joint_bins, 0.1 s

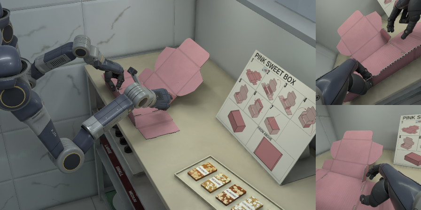R joints -1 28 -14 82 29 -58 24, 593 3 66, 5 63 -77, 100 1 8, 55, tips 15 12 125, 24 83 125, 6 81 126, -10 40 66, -21 39 59. L joints 51 32 -68 110 14 -84 29, 495 182 57, 3 0 -100, -100 -2 -3, 0, tips 14 -37 124, 24 -48 125, 6 -49 124, -10 -43 56, -22 -42 51. Torso joints 603. Base. Camera 45 -1352 984, 32 78 -54, 92 -38 0

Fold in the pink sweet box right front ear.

133 117 128 145 123 123 123 146 128 128 128 128 128 128 128 128 128 128 128 128 128 128 128 128 128 128 128 128 128 128 0 128 128 128 128 128 128 128 128 128 128 128 128 128 128 128 128 128 128 128
